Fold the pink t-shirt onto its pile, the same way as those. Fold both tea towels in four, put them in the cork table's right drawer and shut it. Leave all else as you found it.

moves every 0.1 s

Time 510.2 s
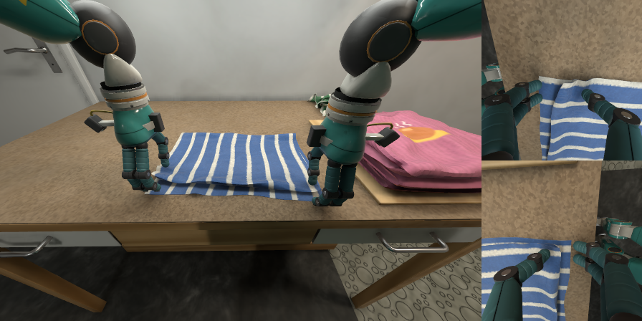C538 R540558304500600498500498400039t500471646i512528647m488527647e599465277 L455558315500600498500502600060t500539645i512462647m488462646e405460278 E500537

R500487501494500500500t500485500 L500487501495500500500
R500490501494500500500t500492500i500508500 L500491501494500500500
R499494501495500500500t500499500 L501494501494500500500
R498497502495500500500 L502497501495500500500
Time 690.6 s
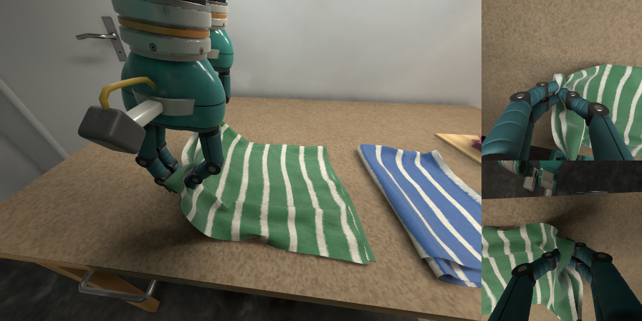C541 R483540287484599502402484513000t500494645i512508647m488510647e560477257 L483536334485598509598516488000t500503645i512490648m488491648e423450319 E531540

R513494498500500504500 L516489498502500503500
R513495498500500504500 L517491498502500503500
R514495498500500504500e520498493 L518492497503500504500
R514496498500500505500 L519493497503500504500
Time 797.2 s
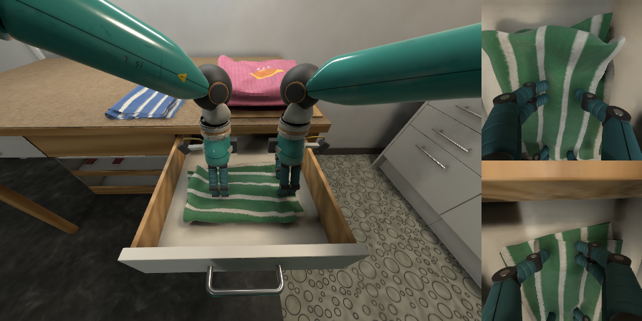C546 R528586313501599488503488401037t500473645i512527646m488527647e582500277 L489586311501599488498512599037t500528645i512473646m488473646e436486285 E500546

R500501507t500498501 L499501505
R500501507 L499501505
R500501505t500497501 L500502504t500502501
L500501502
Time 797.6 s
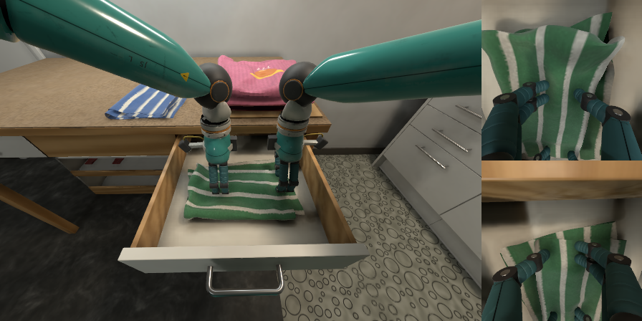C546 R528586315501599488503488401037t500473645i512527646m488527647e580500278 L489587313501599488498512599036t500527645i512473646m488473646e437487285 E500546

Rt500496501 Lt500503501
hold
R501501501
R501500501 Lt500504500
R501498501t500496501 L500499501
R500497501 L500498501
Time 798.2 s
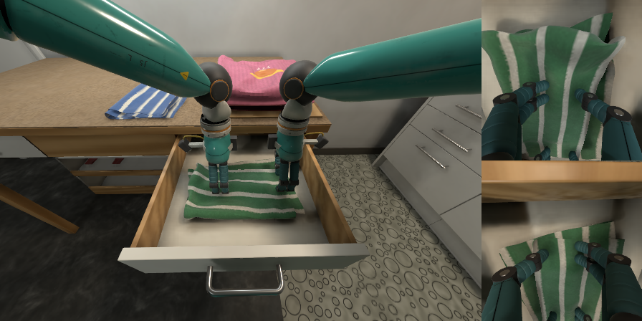C546 R528585315501599488503488401040t500470646i512527646m488527647e581499278 L488586313501599488498512599039t500529645i512473646m488473646e437487285 E500546

L500498500
R500499501t500500499 L500499501t500501500
R500500503t500502499 L500500503t500493498i500504499m500504499
R500500504 L500500504t500487497i500509498m500509498
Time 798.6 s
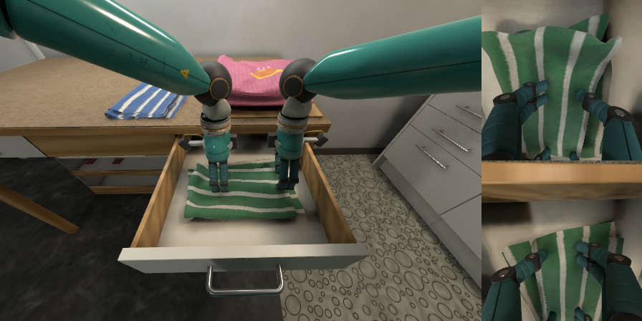C546 R528585316501599488503488401040t500470645i512527646m488527647e580499278 L488586314501599488498512599036t500527645i512474646m488474646e437486285 E500546

R500500505t500502500 L500500504t500482495i500512497m500512497
R500500505 L500500504t500503501i500497501m500497501
R500501505 L500500505
R500501505 L500500505
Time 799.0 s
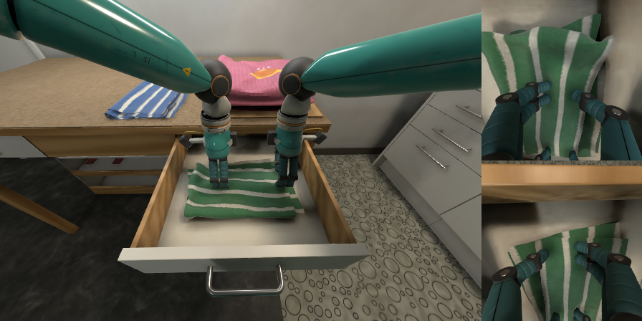C546 R528585318501599488503488401038t500472645i512527646m488527647e579499278 L488586316501599488498512599032t500525645i512475646m488475646e438487285 E500546

R500500505 L500501504
R500500505 L500501504
R500500504 L501500504
R500500503 L500500503
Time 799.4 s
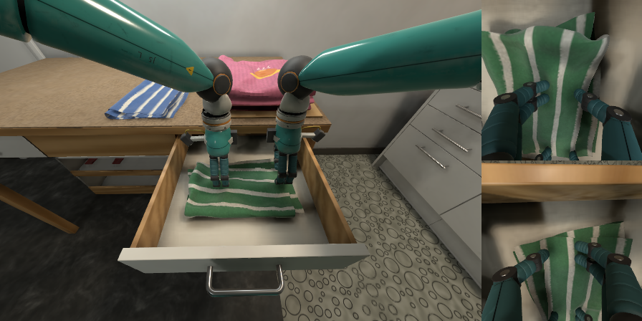C546 R528585320501599488503488401038t500472645i512527646m488527647e577499279 L489586318501599488498512599037t500527645i512473647m488473647e439488285 E500546

hold
hold
hold
R500495499t500491500i500508500m500508500 L500492499
R500489497t500483500i500517500m500517500 L500483497
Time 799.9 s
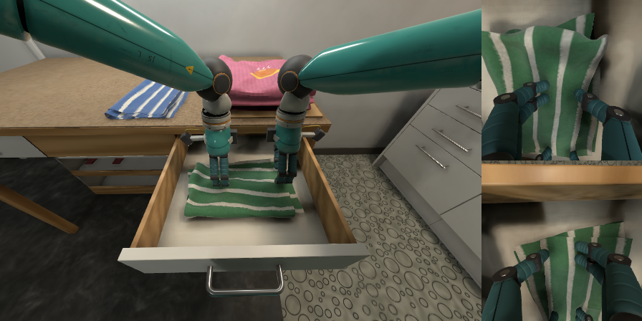C546 R528584320501599488503488401041t500471645i512529646m488528647e577498279 L488584318501599488498512599037t500527645i512473647m488473647e439487285 E500546

R501487497t500478500i500521500m500522500 L500480496
R501489497i500516500 L500481495
R500492496500499500500 L500482495
R500494496501498500500 L500481496500500500500
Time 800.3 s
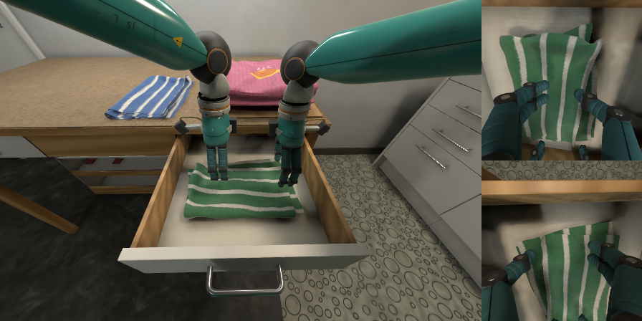C546 R528579319501599489503489401080t500451646i512548646m488548647e580496279 L488577316501599488498512599037t500527645i512473647m488473647e435480287 E500546

R501497495502496501500m500501500 L498481494501500500500
R502498495502495501500 L497480494502501500500
R504499494502494500500 L495481493503501500500
R505499494503493500500 L494480493503501500500
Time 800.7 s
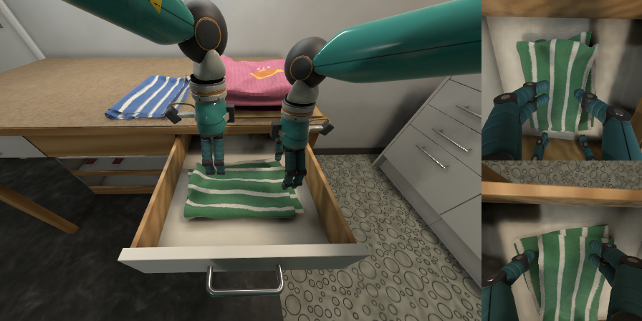C546 R529578317501600492511492401083t500449646i512549646m488550647e584495278 L487567313501600492499508600037t500527645i512473647m488473647e429473287 E500546

R506499494503494501500 L493480493502501501500
R506499494503494501500 L492481493502501501500
R506499494503494501500 L492482493502501500500
R505499494503494501500 L492482494502501500500
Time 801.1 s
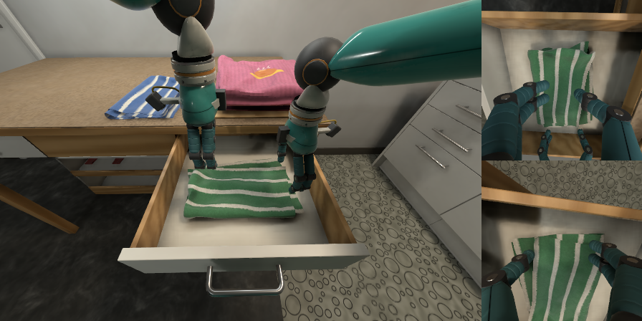C546 R531577314500600497520497402084t500449646i512549646m488550647e590494277 L484559310500600496500504600037t500527645i512473647m488473647e423465287 E500546

R505500496503494500500 L492483495502501500500
R504500496503494500500 L493485496502501500500
R503501498502495501500 L494487497502501500500
R501504499502496501500 L495488499
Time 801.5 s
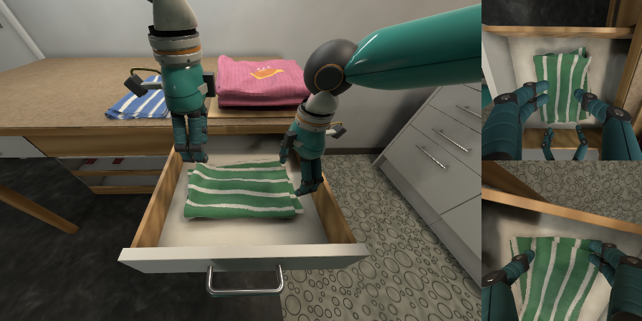C546 R533577313499600501528501404084t500449646i512549646m488550647e594494275 L481552309500600499501501600037t500527645i512473647m488473647e418460285 E500546

R500511500501497500500 L495490500501500500500
R500518500 L496492500
R500513500
R500505499 L499499500
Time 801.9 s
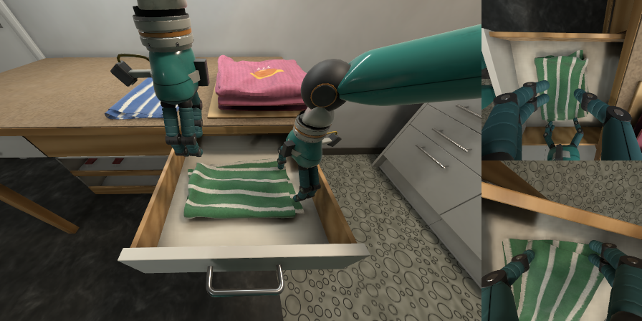C546 R533583312499600502531502405084t500449646i512549646m488550647e593497275 L479548309500600500501500600037t500527645i512473647m488473647e416457285 E500546

hold
R500500500 L500500500
hold
R500501500
R501503500
R501504500
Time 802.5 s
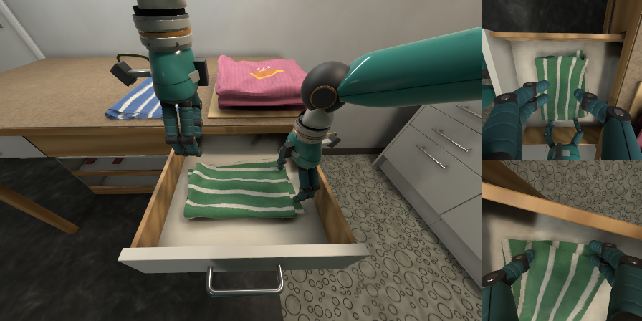C546 R533583312499600502531502405084t500449646i512549646m488550647e592497274 L479548309500600500501500600037t500527645i512473647m488473647e416457285 E500546

R501504500
R500504500
R500504500
hold
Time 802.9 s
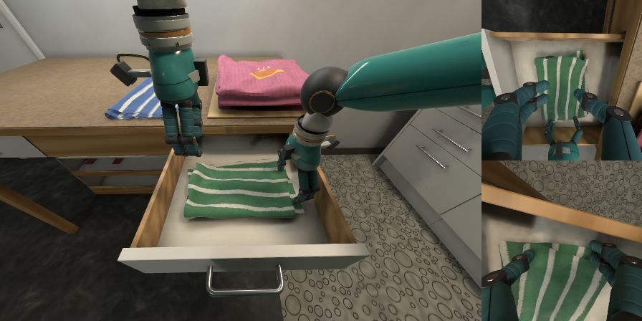C546 R534585313499600502531502405084t500449646i512549646m488550647e592498274 L479548309500600500501500600037t500527645i512473647m488473647e416457285 E500546

hold
hold
R500501500
R500502500
R500503500
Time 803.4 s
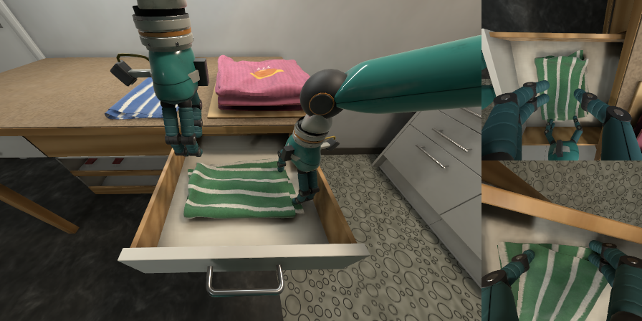C546 R534586313499600502531502405084t500449646i512549646m488550647e592498274 L479548309500600500502500600037t500527645i512473647m488473647e416457285 E500546

R500503500
R500503500
hold
hold
hold
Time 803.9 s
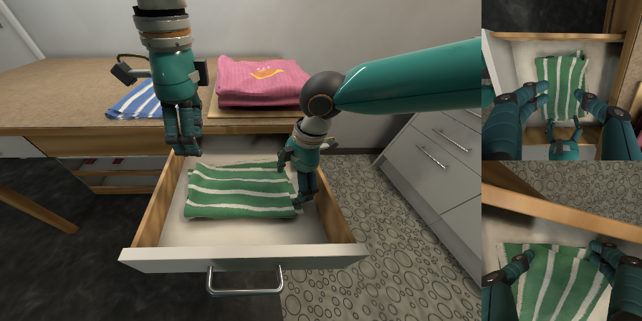C546 R534586313499600502531502405084t500449645i512549646m488550646e591499274 L479548309500600500501500600037t500527645i512473647m488473647e416457285 E500546

hold
R500502499501500500500
Rm500499500
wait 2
R500502501t500492500i500508500m500508500
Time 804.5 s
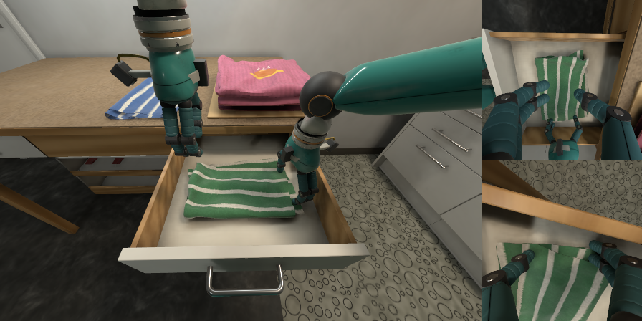C546 R534586313499600502531502405084t500448645i512550646m488550646e592499274 L479548309500600500502500600037t500527645i512473647m488473647e416457285 E500546

R500501502t500482499i500516500m500518500
R499501502t500480498m500520499
R499502502t500483498m500518499
R500501503t500496500m500512498
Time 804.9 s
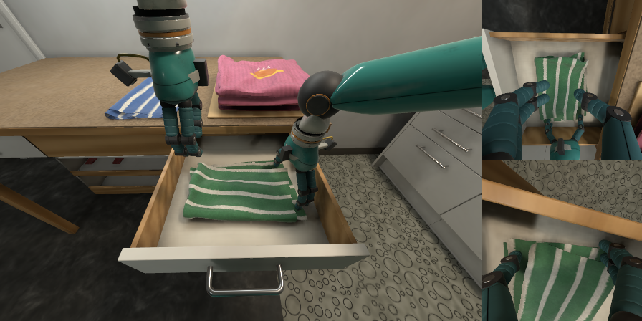C546 R533587314499600502531502405123t500427644i512565646m488570646e591499274 L479548309500600500501500600037t500527645i512473647m488473647e416457285 E500546

R500501503t500503501m500506499
R500501503t500506501m500502500
R499500503m500499500
R499501503t500503501i500498501m500498502
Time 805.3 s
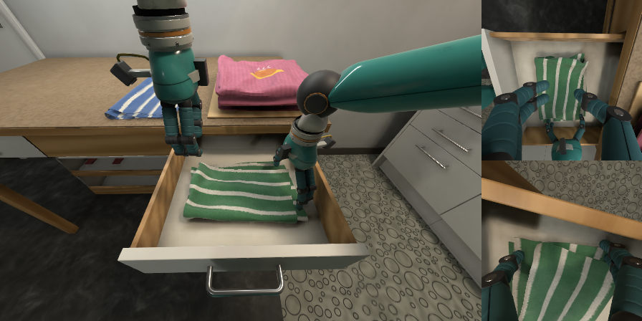C546 R533587315499600502531502405120t500433645i512565646m488574645e590499275 L479548309500600500501500600037t500527645i512473647m488473647e416457285 E500546

R499501503t500509502i500493501m500490503
R499501503t500518503i500486502m500483505
R499501503t500526502i500480502m500475506
Ri500485502
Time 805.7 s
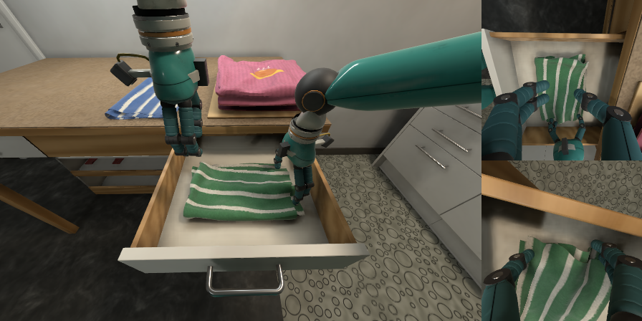C546 R532586316499600502531502405088t500452648i512549649m488564648e589499275 L479548309500600500501500600037t500527645i512473647m488473647e416457285 E500546

R500503501t500508500i500494500m500486502
Rt500497499i500502499m500493500
R501502500t500493499i500505499m500495500
Rm500496499
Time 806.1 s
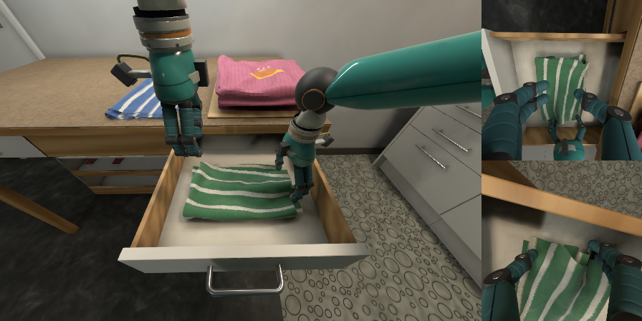C546 R533586316499600501531502405085t500452647i512549648m488560648e589499275 L479548309500600500502500600037t500527645i512473647m488473647e416457285 E500546

Rt500497499i500501499m500495499
R500501501t500498499i500500499m500496499
hold
Rt500499499m500497500
Rt500499499m500498500
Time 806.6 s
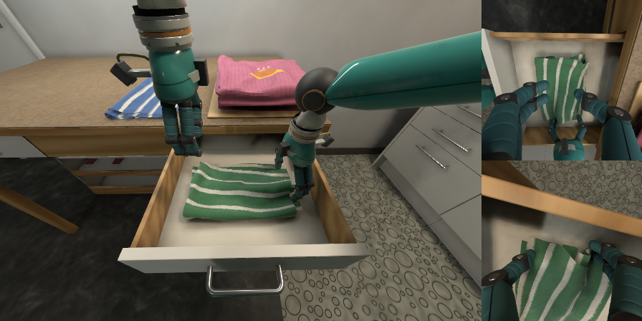C546 R533586316499600502531502405086t500450646i512549647m488557647e589499275 L479548309500600500502500600037t500527645i512473647m488473647e416457285 E500546

R501500500502501501500
R502498499506504501500t500499500
R503497499508506502500
R503497499509506502500t500494500i500507499m500499500
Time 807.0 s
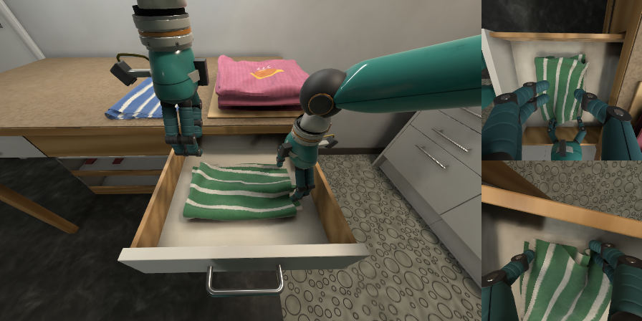C546 R533585316498600509526509404087t500449646i512549647m488557647e593498274 L479548309500600500501500600037t500527645i512473647m488473647e416457285 E500546

R503497498509505502500t500486500i500515499m500508500
R503497498509506502500t500486500i500515500m500510500
R503498497507505502500i500510500m500511500
R503500495m500509500
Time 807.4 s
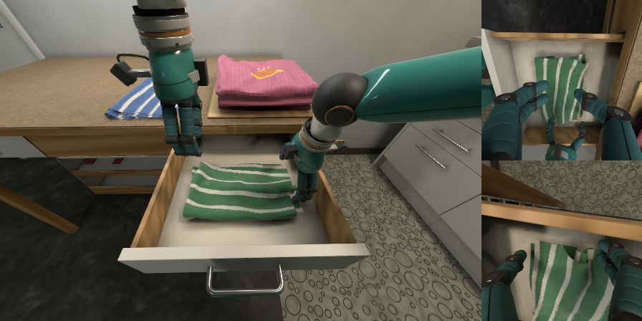C546 R534583316496598521518522404112t500435646i512564647m488564647e598499271 L479548309500600500501500600037t500527645i512473647m488473647e416457285 E500546

R502502494m500506499
R502503494m500504499
R502503494
R502503493m500502499
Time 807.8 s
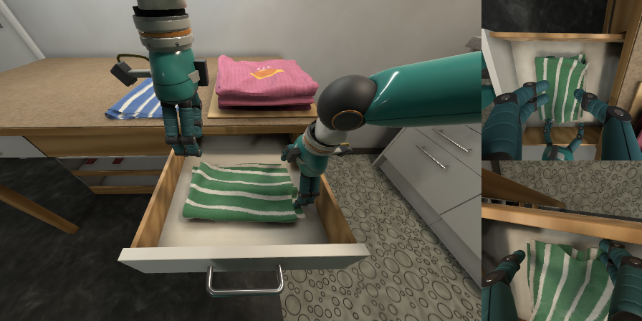C546 R535583313496598521517522404116t500434646i512565647m488568647e599499270 L479548309500600500501500600037t500527645i512473647m488473647e416457285 E500546

R502503493m500501499
R501503493
R501502493m500500499
R502502493
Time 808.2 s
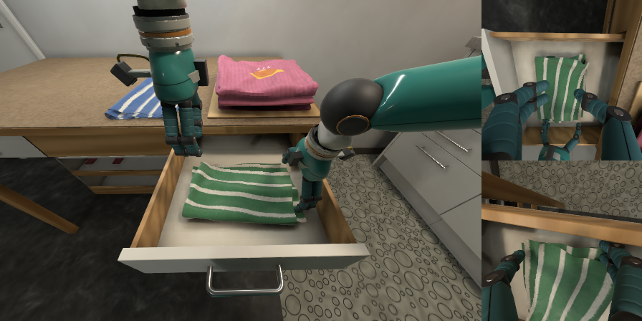C546 R535583311496598521517522404115t500434646i512565647m488567646e601499269 L479548309500600500502500600037t500527645i512473647m488473647e416457285 E500546

R502502494m500501500
R502502494m500501501
R501502495
Rm500501500
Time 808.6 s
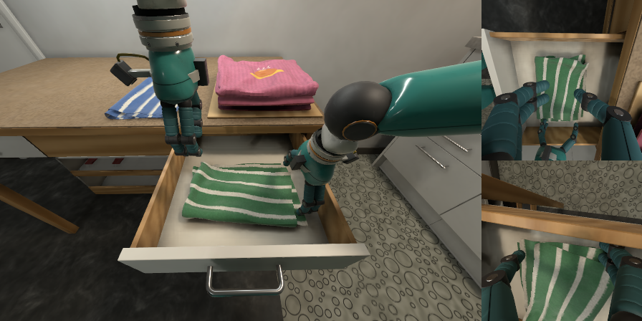C546 R536583308496598522517522404114t500434646i512565647m488566647e602499268 L479548309500600500502500600037t500527645i512473647m488473647e416457285 E500546

hold
hold
R501497499
R501491499
R500487501m500501500
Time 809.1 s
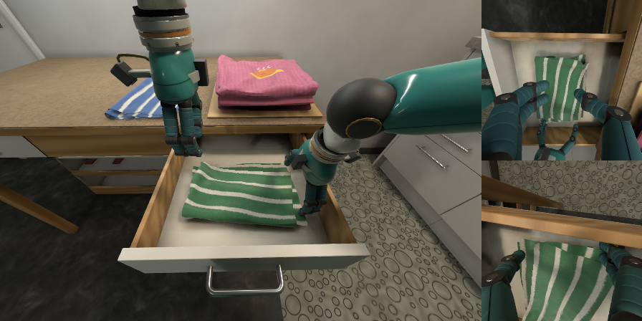C546 R536581308496598522517522404115t500434646i512565647m488566646e603498268 L479548309500600500502500600037t500527645i512473647m488473647e416457285 E500546

R500487501501500500500m500499500
R500492500
hold
hold
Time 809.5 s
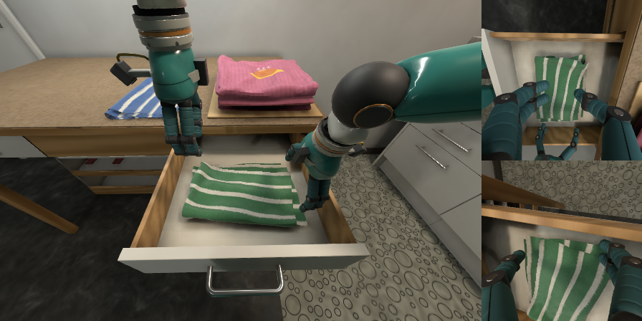C546 R536578308496597522517523404114t500434646i512565647m488565646e604496268 L479548309500600500501500600037t500527645i512473647m488473647e416457285 E500546

hold
R500480501t500508500i500492500m500491500 L500492500t500509500i500491500m500491500
R500460501499500500500t500512500i500489500m500488500 L500484500t500510500
R499455501i500489500m500488500 L500481500
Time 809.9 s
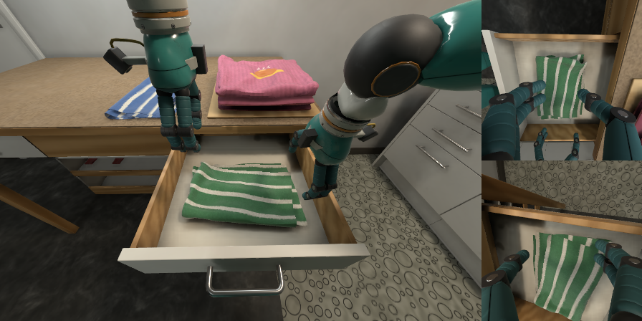C546 R536566308496597522517522404097t500442646i512557647m488557647e605491270 L479543309500600500502500600051t500535645i512467647m488466647e416455284 E500546

R498462499499502500500t500507500i500489500m500488500 L499485499500502500500
R495466498499508501500t500504500i500489500m500488500 L498486502500507500500
R492469496498514501500t500504500i500489500m500488500 L496485505501513500500e496489498
R488471493498516501500t500506500i500489500m500488500 L492485509501515499500e493489497
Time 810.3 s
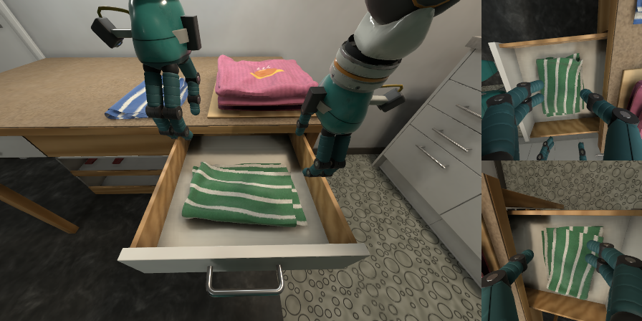C546 R533551307498598521503521402079t500448646i512545647m488543646e605484272 L478537310500600501515499599055t500537645i512465647m488464647e414451283 E500546

R484472490498516501500t500508500i500490500m500495500 L489486512501515499500e491493495
R480474488498516501500t500509500i500495500m500495500 L489487514501515500500
R479477486498516500500t500509500i500496500m500497500 L488488515501515500500
R478481486498516500500t500509500 L489492515501515499500
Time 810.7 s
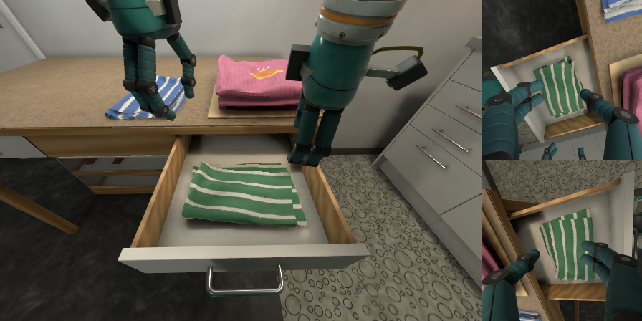C546 R525541301502598518479518404062t500458646i512537647m488537647e598482277 L472532316502600502537497593055t500537645i512465647m488464647e410448281 E500546

R477482488498516501500t500501500i500495500m500496500 L491492516501515499500
R478486489498516501500t500508499i500490499m500491499 L493494515501514500500
R479489491498516501500t500504499i500497499m500498500 L496497513501514500500
R480490492498516501500t500502500i500503500m500502500 L498498512501513499500
